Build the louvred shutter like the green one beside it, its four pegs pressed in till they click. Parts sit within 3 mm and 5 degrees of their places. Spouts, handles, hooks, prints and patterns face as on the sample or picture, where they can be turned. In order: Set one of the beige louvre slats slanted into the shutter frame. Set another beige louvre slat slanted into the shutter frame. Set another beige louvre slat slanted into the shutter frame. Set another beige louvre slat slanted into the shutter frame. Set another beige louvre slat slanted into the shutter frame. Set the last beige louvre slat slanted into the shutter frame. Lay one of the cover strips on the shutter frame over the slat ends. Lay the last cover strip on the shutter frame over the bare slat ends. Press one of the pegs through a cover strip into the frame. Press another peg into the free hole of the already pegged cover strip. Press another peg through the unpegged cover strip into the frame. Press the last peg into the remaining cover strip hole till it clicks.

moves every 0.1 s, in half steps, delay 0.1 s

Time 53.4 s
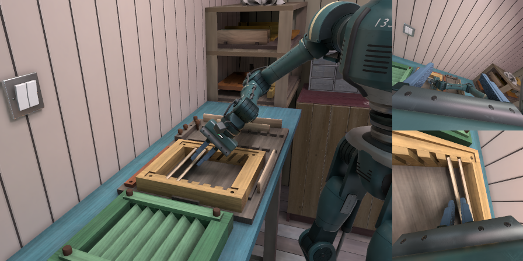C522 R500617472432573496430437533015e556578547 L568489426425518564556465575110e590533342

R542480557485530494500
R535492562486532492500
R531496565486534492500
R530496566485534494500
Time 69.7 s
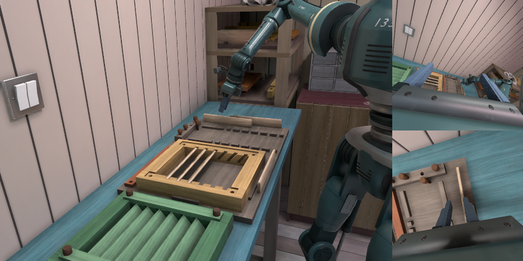C522 R526613572472595515543498590027e592512591 L568489426425518564556465575110e590533342

hold
R500502500
hold
hold
hold
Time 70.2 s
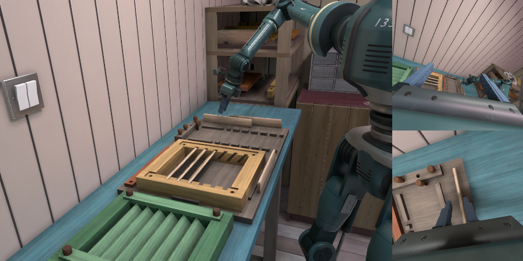C522 R526614573472595515544499590027e592513591 L568489426425518564556465575110e590533342

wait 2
R502518501
R502534501
R500538500
R500532500
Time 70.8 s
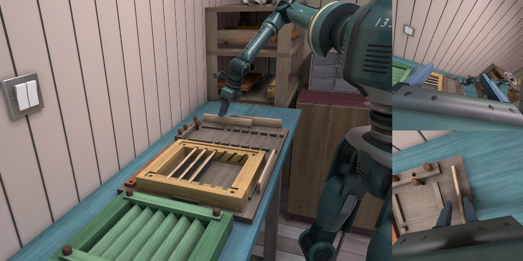C522 R526620573472595515544499590027e591518592 L568489426425518564556465575110e590533342

R500522500
R500510500
R500504500
hold
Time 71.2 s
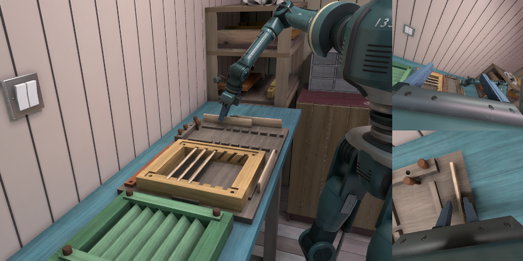C522 R526623573472595515544499590027e590520592 L568489426425518564556465575110e590533342

hold
R500500500500500500473
hold
hold
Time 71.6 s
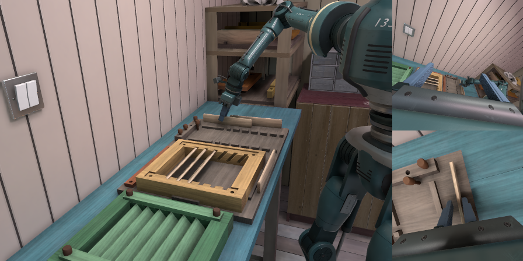C522 R526623573472595515544499590018e590520592 L568489426425518564556465575110e590533342

hold
hold
hold
R500496500
R500476500
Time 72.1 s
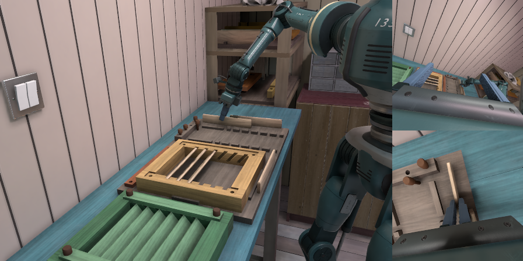C522 R526623573472595515544499590008e590520592 L568489426425518564556465575110e590533342

R499452497
R498428487502496501500
R497420476505490503500
R496442452510480503500
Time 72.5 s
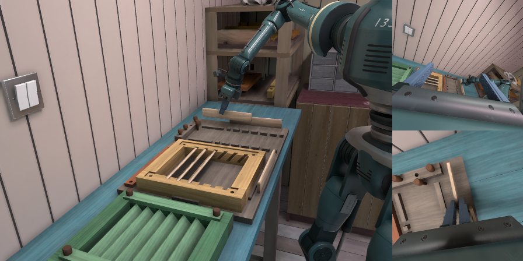C522 R526611571471594515542498591008e592509590 L568489426425518564556465575110e590533342

R493474428512472502500
R490494417513470505500
R490500417515468506500
R492502418515468506500
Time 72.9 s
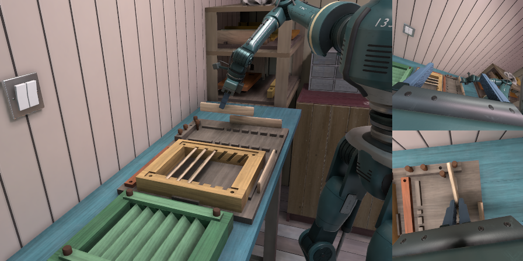C522 R525605558466593517525491596008e591515591 L568489426425518564556465575110e590533342

R493502417515468506500
R492500418515468506500
R490500417515470506500
R491502416515470506500
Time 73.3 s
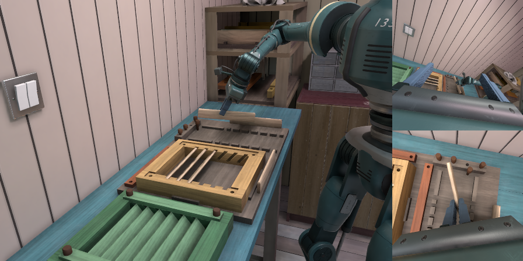C522 R522605538457589517498479598008e585549589 L568489426425518564556465575110e590533342

R494502415515468506500
R494500415515468506500
R491500416515468506500
R492500414515468506500
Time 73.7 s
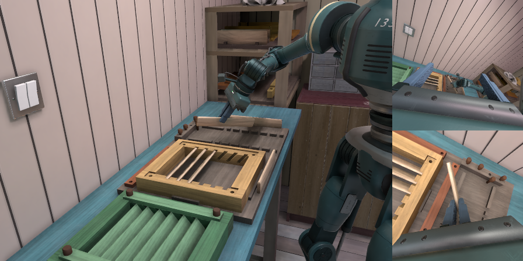C522 R521606521450585516478470593008e579565580 L568489426425518564556465575110e590533342

R494502415515468506500
R494502415515468506500
R494500415515466506500
R492500414515466506500
